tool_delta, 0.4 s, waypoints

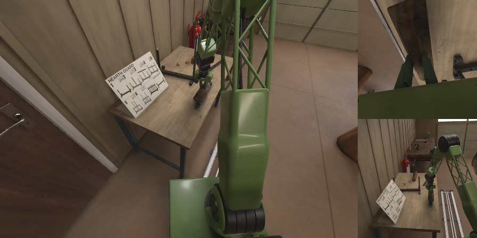R 173 629 778, 12 99 8, -89 7 46, 21. Base. Camera 1488, 0 78 62, 100 0 0

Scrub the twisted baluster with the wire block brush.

R420500515500501500479 B500500501
